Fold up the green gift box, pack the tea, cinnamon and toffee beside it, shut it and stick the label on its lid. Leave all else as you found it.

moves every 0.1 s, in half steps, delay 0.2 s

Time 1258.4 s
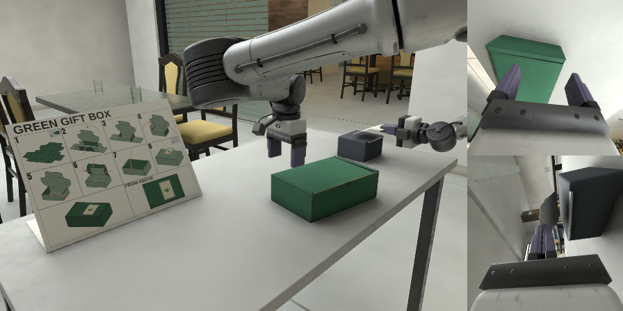C519 R620580549434502575502600499000e713533489 L528578471500600501446500584080e489514401

R440490419497506498500e471516506 L500500497500500500460
R432502413498506499500 L498500499500500500460
R432500413498504499500 L498500499500500500460
R434502414498504499500 L500500500500500500467
R435504413498506499500e440542493
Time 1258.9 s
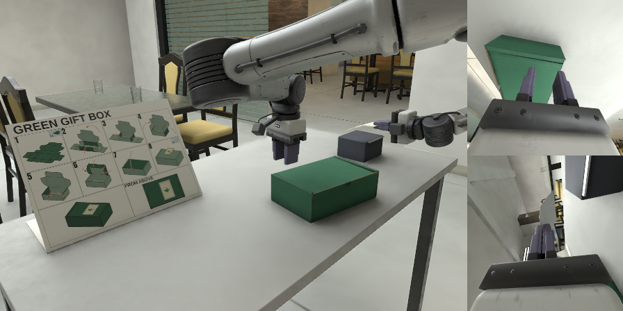C519 R606572530437508577505600494000e710533490 L527578471500600501446500584028e489514401

R435504413498506499500e433544493
R432502413498504499500e429546488
R434502414498504499500e427548481
R435502413498506499500e423548476
R434502414498506499500e420548471
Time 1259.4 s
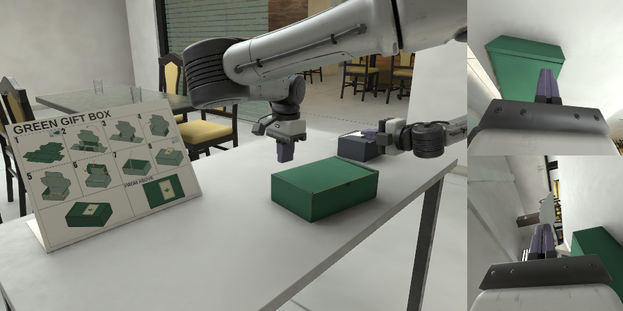C519 R589573507440511580506599492000e695545488 L527578471500600501446500584000e489514401

R434502414498506499500e417546464
R434502414498504499500e416542458
R437502414498504499500e417538454
R442502420498504499500e422532455
R450500433498504499500e432526457
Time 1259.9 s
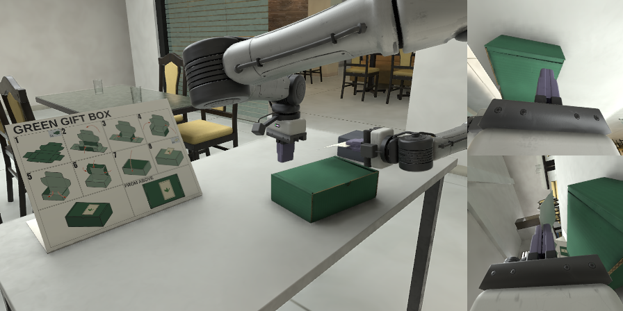C519 R572573485444513582507599490000e674557480 L527578471500600501446500584000e489514401

R470502460e457516474
R489500487
R502500501
R502500501500500500500
R500504500 L505500504498500499500
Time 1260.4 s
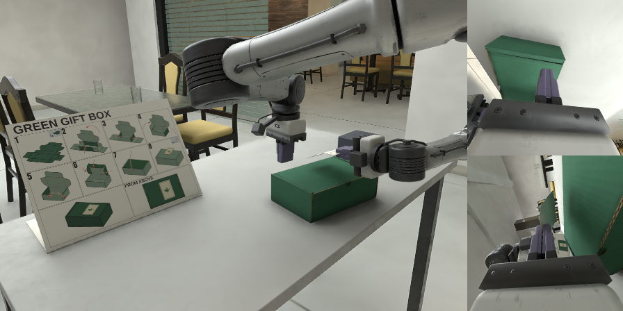C519 R563574473447513584508599489000e661562472 L527578471500600501446500584000e489514401

R500518500 L535500523492500497500
R502534501 L568502545486500492500
R506544499 L591502559486500489500
R506546495 L590504556484500488500e564512585
R504542491 L584512552483500490500e570512581
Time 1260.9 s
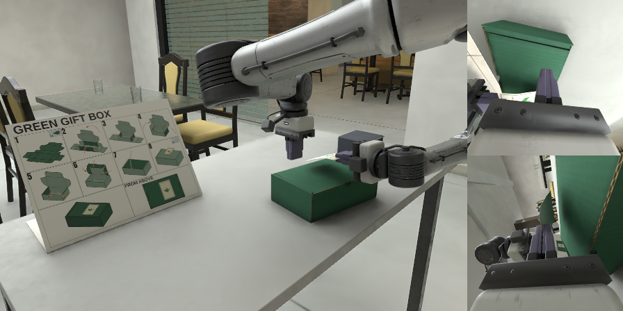C519 R563577473447513584507599489000e661563471 L534578476503600495446505584000e494516408

R503538492 L574524547486500492500
R502522497 L547540530492500494500
R501508498 L519550511
L498548499
L497534498
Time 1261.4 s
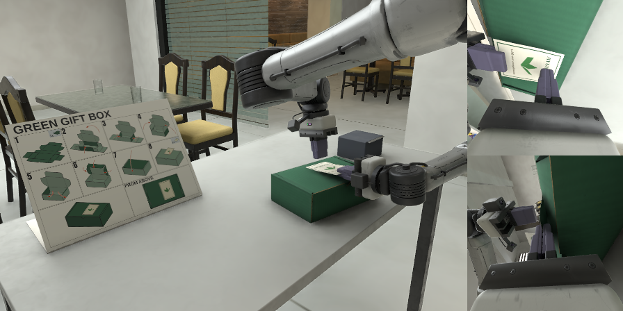C519 R565587472447513584508599489000e662565467 L554585488512598483448521583000e510520426

R500500500 L500516500
hold
hold
hold
hold
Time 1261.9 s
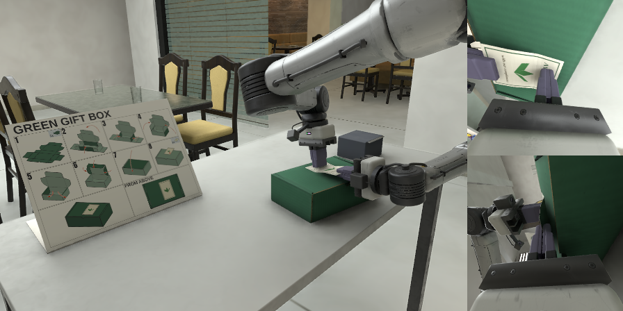C519 R564587472447513584507599489000e662565467 L554590488511598483448521583000e512524426

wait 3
R503496500500500500512
R503492500
hold
R504496495
R512498484
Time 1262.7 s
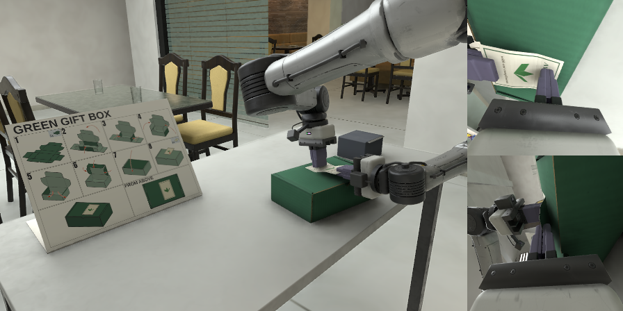C519 R564586472447514584507599488000e662565467 L554590488511598483448521583000e512524426

R520498470498500499500e508504493
R534500450490500493500e517508487
R541508438484500488500e523514479
R530542460487500491500e516518475
R510570490e504514478
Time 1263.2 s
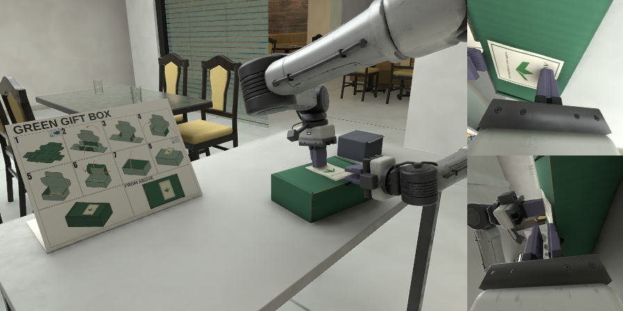C519 R569586464447519583510598484012e664566466 L554590488511598483448521583000e512524426

R493556512 L504510495
R491522516 L508510489
R493502512 L517510473
L530510455
L537512443
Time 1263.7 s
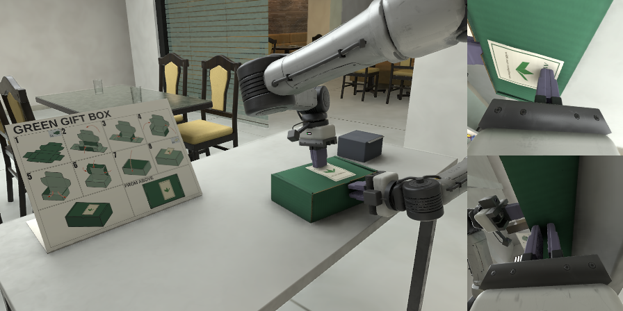C519 R570596463448523582513597481012e665569462 L554590488511598483447520583000e512524426

L537512440
L539512437e485508479
L539512437
L538512438
L534510443
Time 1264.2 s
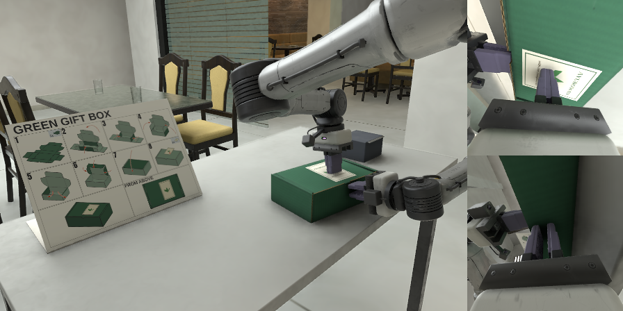C519 R570596463448523582513597481012e665569462 L562590476510598484448519583000e508525421

L524510458
hold
hold
hold
R528480476495500496540 L497468488498500499540
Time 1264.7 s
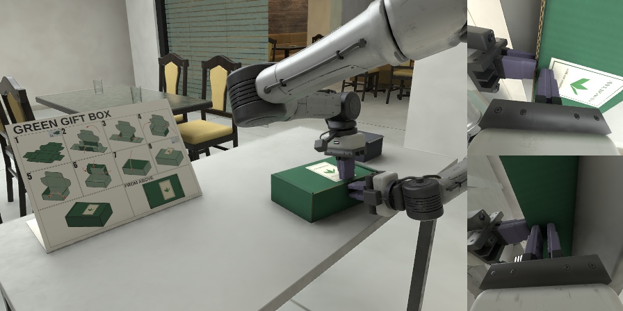C519 R570596463448523582513597481012e665569462 L567590468511598484448519583000e506527418

R556456457491500496540 L484430481500500500540
R577442477483500490540e560492519 L452426474503500502540
R577438517476502485540e566476541 L420452466506500505540
R578434542471502481540e571466552 L401468462508500506540
R579436541471500481536e570462549 L399474458510500507540
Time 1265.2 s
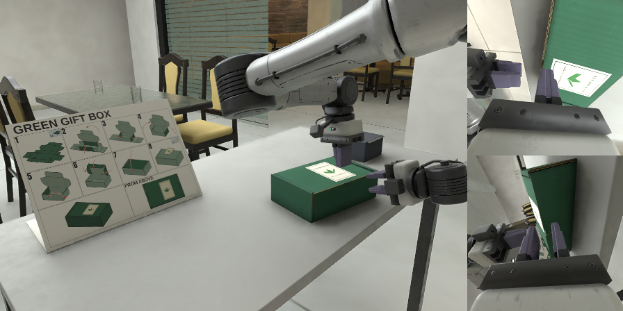C519 R582587458449533579518594472029e673569463 L561579463510598485447518583001e501522415

R574444535475500484500e564462542 L400478457510500507540
R560452527479500487500 L400478457508500506540
R533470516489500492500 L399476458508500506536
R511490505 L402476458510500507500
R500500500 L408478460510500507500
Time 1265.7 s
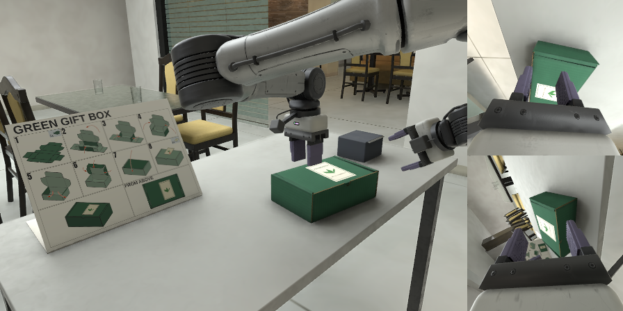C519 R599573467455557569530582452070e689560475 L535573453504600494447508584049e486513394

L419482465508500506500e479468427
L451490482
L483496493
hold
hold
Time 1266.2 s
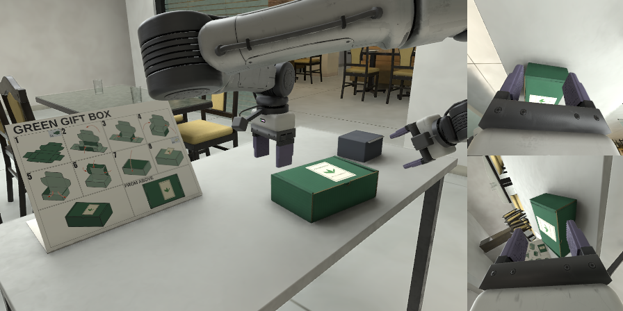C519 R599572467456557569531582452070e690559475 L516568445500600500447500585070e479505374

hold
hold
R499502502
hold
hold
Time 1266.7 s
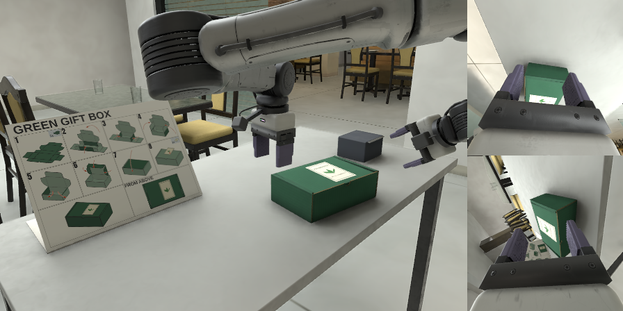C519 R600572467456557569531582452070e690559475 L516568445500600500447500585070e479505374

hold
hold
hold
hold
hold
